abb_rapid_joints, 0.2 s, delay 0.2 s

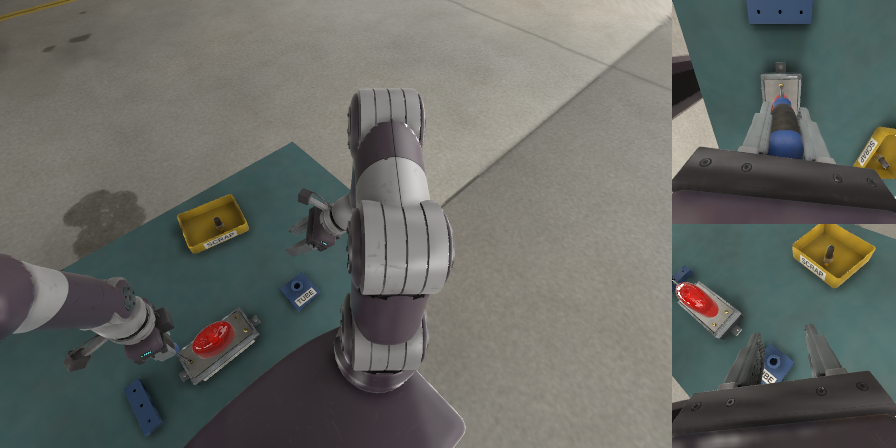R joints 41 12 59 99 83 47 14, 385 -256 179, 51 52 -69, 72 -70 1, 50. L joints -21 12 35 111 -7 20 -73, 354 88 190, 4 3 -100, 98 -19 3, 30. Torso joints 872. Base. Camera -5 -49 858, 43 -38 -82, -66 -75 0
T_ROB_R: MoveAbsJ [40.9,11.7,58.7,98.7,83.4,47.0,14.4], vmax, fine, tool0;
T_ROB_R: g_MoveTo 50.5;
T_ROB_L: MoveAbsJ [-20.6,12.2,35.1,111.3,-7.3,19.9,-73.5], vmax, fine, tool0;
T_ROB_L: g_MoveTo 29.9;
Set_torso [872.5];
Set_base [0.0,0.0,0.0];

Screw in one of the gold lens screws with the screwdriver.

T_ROB_R: MoveAbsJ [40.9,11.6,58.7,98.8,83.4,47.0,14.4], vmax, fine, tool0;
T_ROB_L: MoveAbsJ [-20.0,12.5,33.3,113.4,-5.9,18.3,-102.8], vmax, fine, tool0;
T_ROB_L: g_MoveTo 20.9;
Set_base [0.0,0.1,0.0];
